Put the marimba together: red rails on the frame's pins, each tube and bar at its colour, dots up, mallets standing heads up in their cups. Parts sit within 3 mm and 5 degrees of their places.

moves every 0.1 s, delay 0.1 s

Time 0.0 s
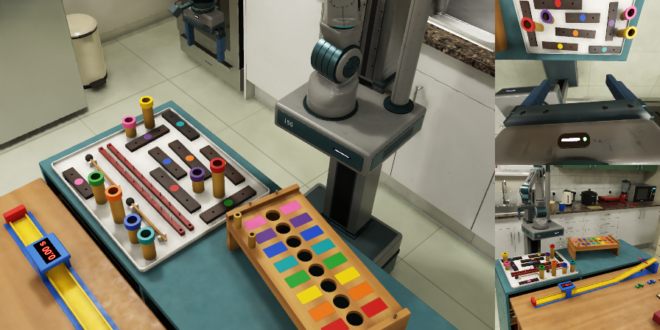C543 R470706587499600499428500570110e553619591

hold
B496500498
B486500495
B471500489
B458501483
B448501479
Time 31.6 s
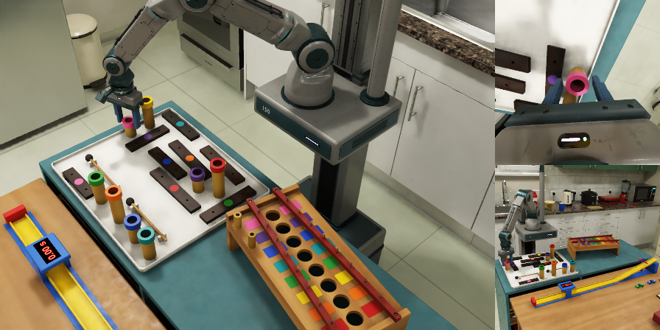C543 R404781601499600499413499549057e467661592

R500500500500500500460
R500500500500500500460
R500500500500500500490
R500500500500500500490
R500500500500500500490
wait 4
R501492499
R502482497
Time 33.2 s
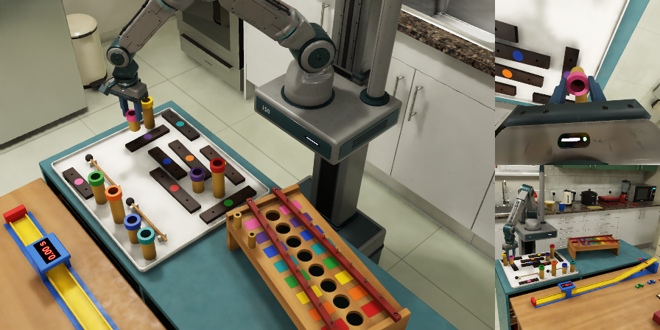C543 R415765590499600499413499549040e480647585

R534478466
R535480464
R535481464
R534482465
R534483464
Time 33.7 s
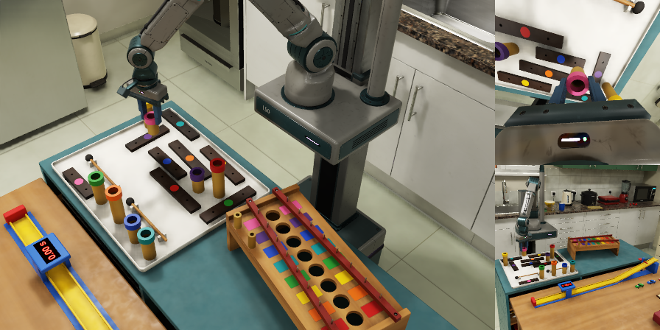C543 R432756572499600500413499550040e497636578

R535484463
R536485464
R535485464
R535486464
R536487463
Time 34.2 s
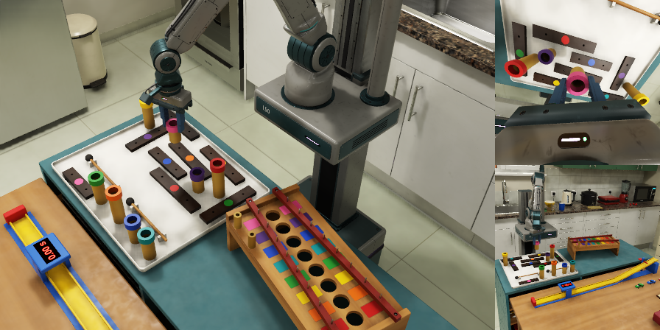C543 R451747553499600500413499550040e513629575

R536488463500501500500
R536488463
R535489462
R536490463
R536491462
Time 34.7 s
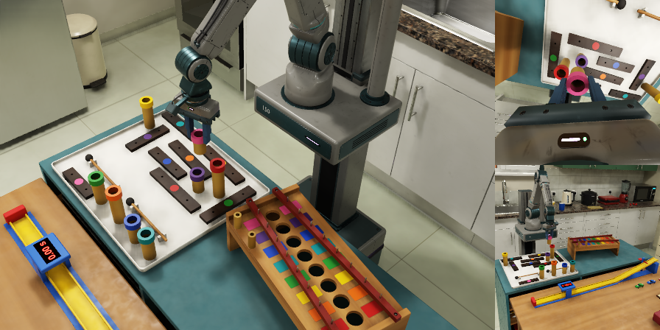C543 R470741532499600500414499551040e525626573

R536492462e517500492
R536493462
R536494462
R536496463
R536498462
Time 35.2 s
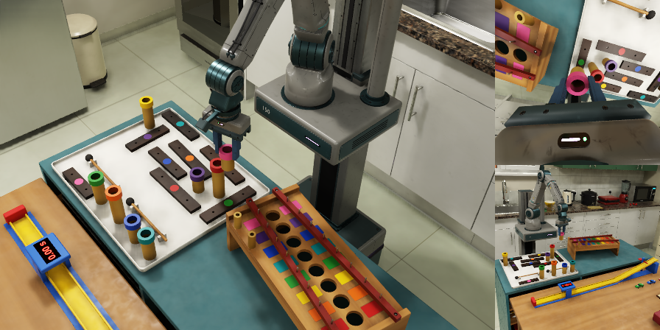C543 R492737510500600500414500551040e532626568

R537500462
R537504462500501500500
R535509463
R530517468
R524522475
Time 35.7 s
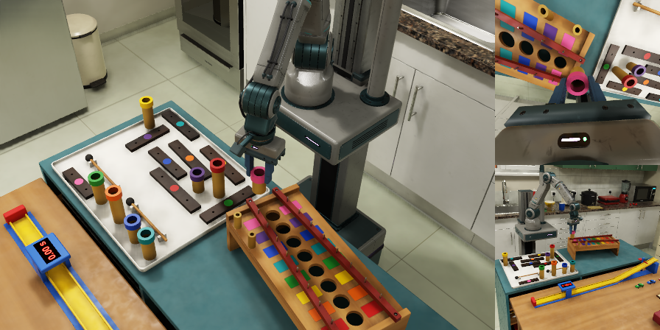C543 R510739491500600501414499551040e537632557

R515521486
R506517495
R501509499
hold
hold
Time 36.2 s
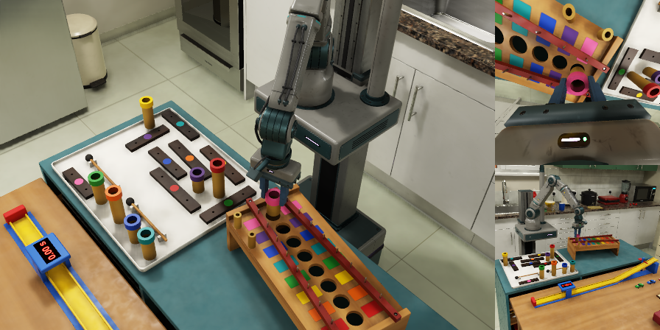C543 R515748486500600500414500551040e538635551

hold
hold
R500504500499500500500
R500508500498500500500
R500510501
R500510500
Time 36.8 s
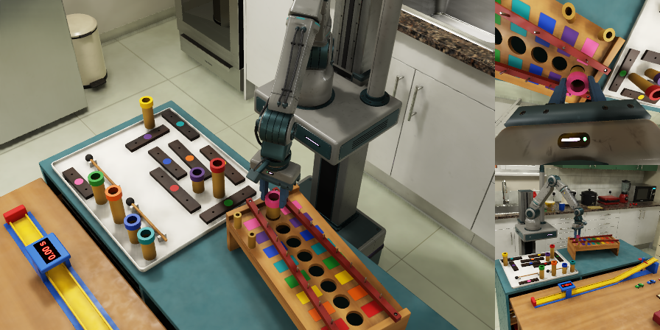C543 R515751486500600499414501551040e538635550

R500512500
R500515500
R500518501
R500518501e501508489
R499515500
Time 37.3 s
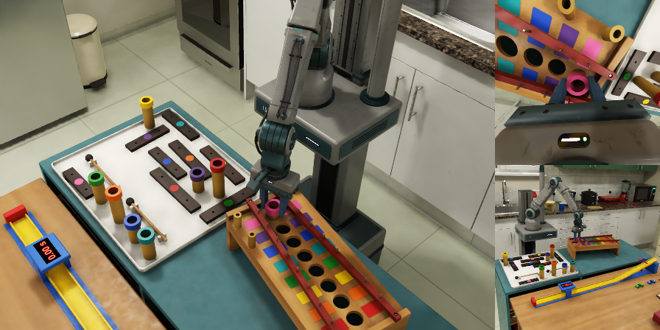C543 R515759486500600499414501551040e537639546

R500510500
hold
R500501500500500500510
hold
hold
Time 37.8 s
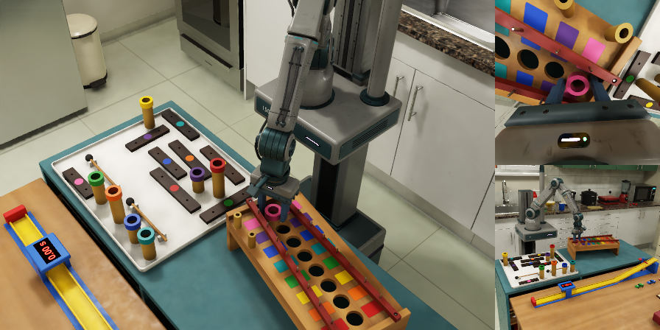C543 R515762486500600499414500551050e537640544

hold
R500498500
R500491500
R499482501
R493473507500502500500
R486469514500504500500
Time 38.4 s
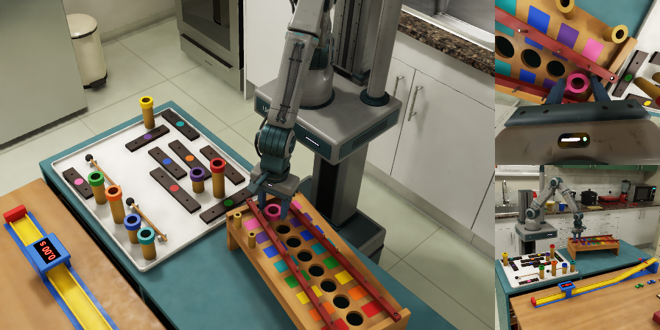C543 R515757486500600499414501552050e537637548

R476473524500507500500
R469481531500509500507
R465489535501509499500
R463495536501509499500
R463500536501510500500
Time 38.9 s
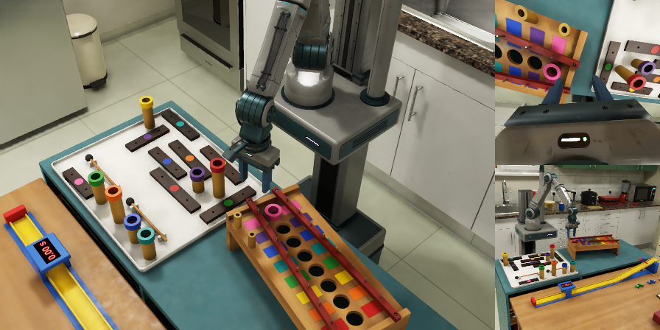C543 R500746501500600499423501563057e533630561

R464502536500510500500
R465506536500510500500
R464509536501510500500
R464512535501510500500
R466516535500509500500
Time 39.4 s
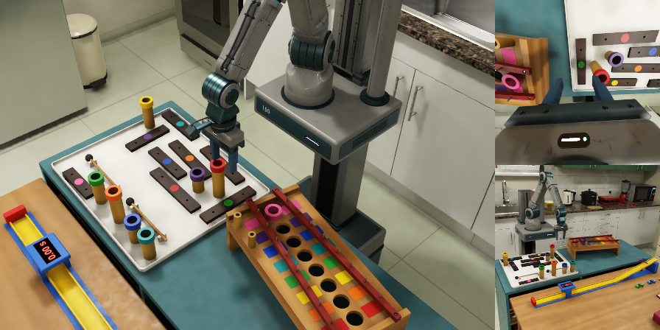C543 R480749521500600499436501577057e524629565

R467520534500509501500
R469524531501508501500
R476529524501507500500e477514488
R483530517500505500500
R491525509
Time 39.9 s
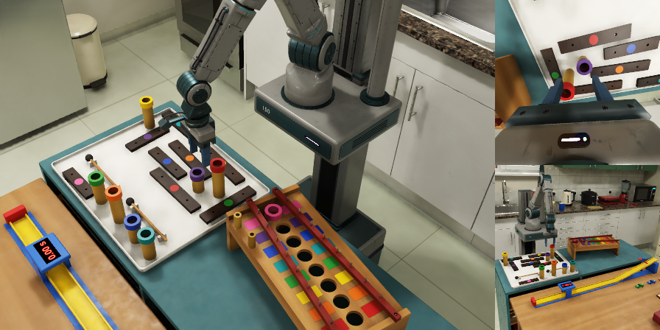C543 R464762537500600500448500585057e512635561

R496518503
R499509500
hold
hold
hold
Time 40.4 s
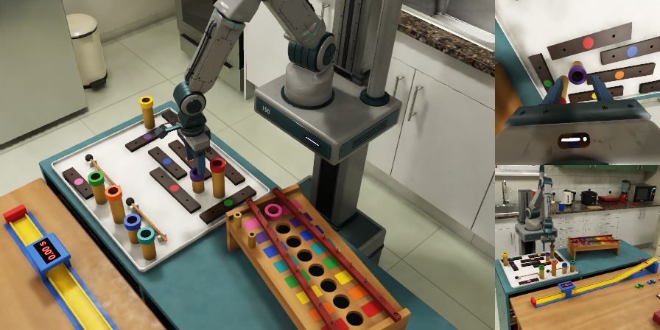C543 R463768538500600500449500586057e509638560

hold
R500507500
R501514500
R501520500
R500520500
